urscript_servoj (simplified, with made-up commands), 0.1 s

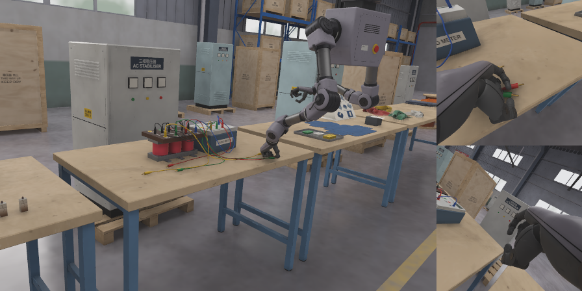R joints -3 13 113 63 -51 -45, 510 -172 284, 42 43 -80, 61 51 60, 10, tips 15 29 108, 22 64 110, 5 43 75, -11 40 66, -27 38 59. L joints -31 10 96 47 -36 -12, 228 230 10, -9 -48 -87, -99 -2 12, 10, tips 15 -29 108, 22 -64 109, 5 -44 74, -11 -40 66, -27 -38 60. Torso joints 710. Base. Camera -1100 1572 552, 79 -56 -26, -57 -82 7
right: servoj([-0.0469, 0.2297, 1.9646, 1.0952, -0.8905, -0.7801])
right: rq_move(228)
right: set_thumb([0.015, 0.029, 0.108])
right: set_index([0.022, 0.064, 0.110])
right: set_middle([0.005, 0.043, 0.075])
right: set_ring([-0.011, 0.040, 0.066])
right: set_little([-0.027, 0.038, 0.059])
left: servoj([-0.5462, 0.1801, 1.6797, 0.8236, -0.6326, -0.2033])
left: rq_move(229)
left: set_thumb([0.015, -0.029, 0.108])
left: set_index([0.022, -0.064, 0.109])
left: set_middle([0.005, -0.044, 0.074])
left: set_ring([-0.011, -0.040, 0.066])
left: set_little([-0.027, -0.038, 0.060])
set_torso([0.710])
set_base([0.000, 0.000, 0.0000])

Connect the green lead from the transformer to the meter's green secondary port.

right: servoj([-0.0482, 0.2318, 1.9656, 1.0961, -0.8898, -0.7793])
right: rq_move(229)
right: set_thumb([0.016, 0.028, 0.108])
right: set_ring([-0.011, 0.040, 0.067])
left: servoj([-0.5293, 0.1633, 1.6358, 0.8410, -0.6185, -0.2435])
left: rq_move(228)
left: set_index([0.022, -0.064, 0.110])
left: set_middle([0.005, -0.043, 0.075])
set_base([0.000, 0.000, 0.0001])
